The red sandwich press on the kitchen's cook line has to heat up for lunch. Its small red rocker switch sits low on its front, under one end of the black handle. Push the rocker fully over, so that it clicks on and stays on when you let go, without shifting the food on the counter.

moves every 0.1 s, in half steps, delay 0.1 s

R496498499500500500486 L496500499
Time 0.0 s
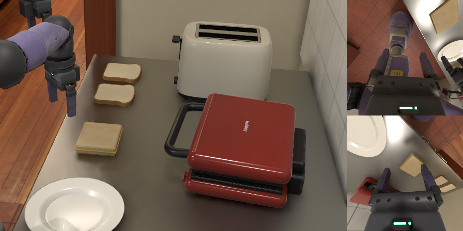C532 R447665511500600500434500575068e433610457 L426645562500600500566500424068e384607599

R507506496499492498500
R524518488496480495473
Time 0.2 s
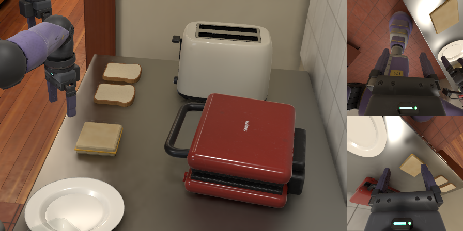C532 R448665511501600500433501574061e433611457 L426645562500600500566500425068e384607599

R542530481491464490500 L498498501
R559538475488450487481
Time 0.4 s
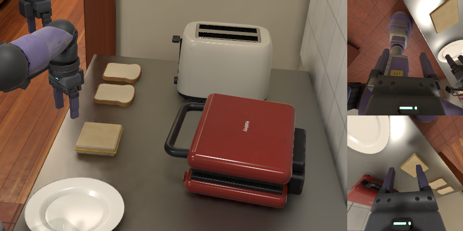C532 R453669509504600497424505564041e435613457 L426645562500600500566500424068e384607598

R569546472485440484500
R575550470482432483486
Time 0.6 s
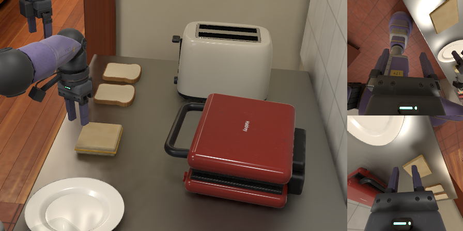C532 R461674506510599493412512546028e437615458 L426645562500600500566500424068e384607598

R577550472479430481500
R578550474476430478486
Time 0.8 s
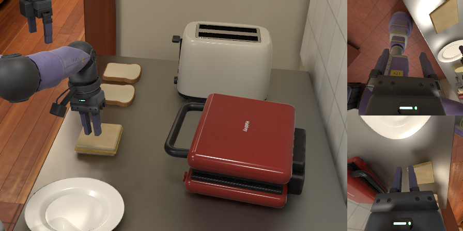C532 R470680503518598490404520520014e439618458 L426645562500600500566500424068e384607599

R574548477472430477500
R571542480467432475500
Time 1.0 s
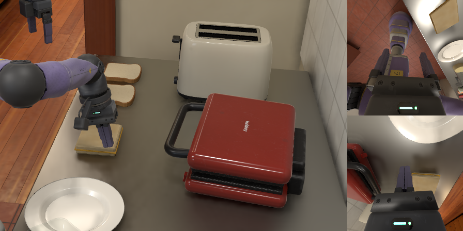C532 R479685501529595486404528492000e441622459 L426645562500600500566500424068e384607599

R569538485463434474500
R563534489460436473500
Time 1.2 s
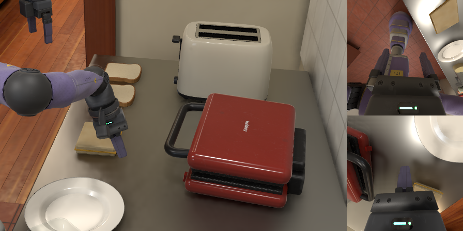C532 R487690499542589483413534465000e443628460 L426645562500600500566500424068e384607599

R558528490458440471500
R552522492454444473500
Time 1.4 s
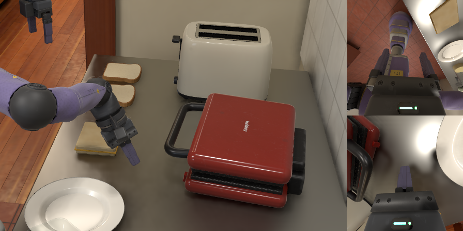C532 R494693499554582480427534440000e444638459 L426645562500600500566500424068e384607599

R548520493452448473500
R546516498449450472500
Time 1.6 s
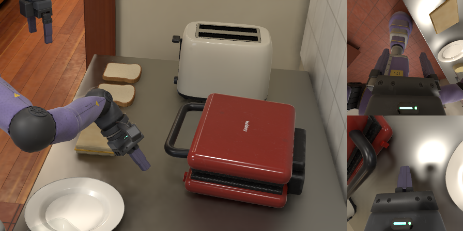C532 R499696498566572478444528422000e442648460 L426645562500600500566500424068e384607599

R543514503450454474500
R537512505453462477500
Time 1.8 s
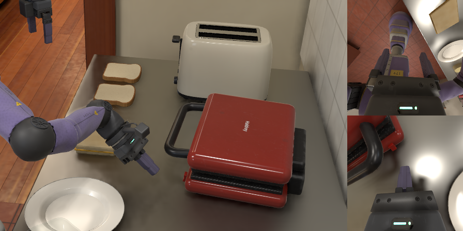C532 R504698498576561478461516410000e442653461 L426645562500600500566500424068e384607599

R529510506463472482500
R518506505475480487500
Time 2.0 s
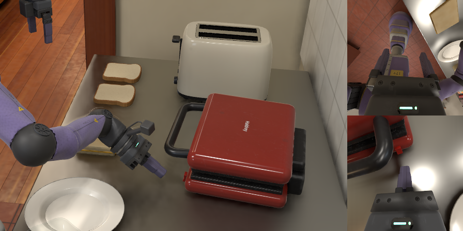C532 R508699499582553478471505404000e442657463 L426645562500600500566500424068e384607599

R509502503487488492500
hold
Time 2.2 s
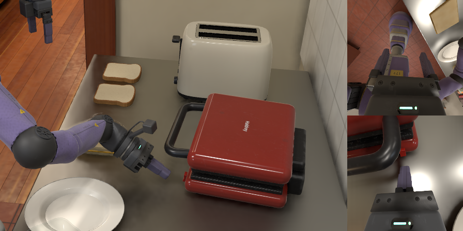C532 R510700499585549479476500403000e442658463 L426645562500600500566500424068e384607599

hold
R496498499
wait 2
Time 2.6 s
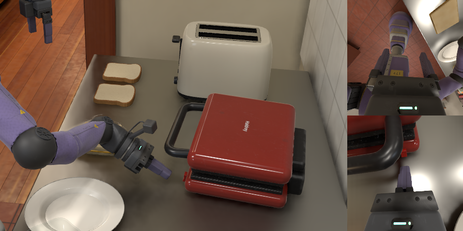C532 R510700499585548480477500403000e442658463 L426645562500600500566500424068e384607599

R493496498
hold
hold
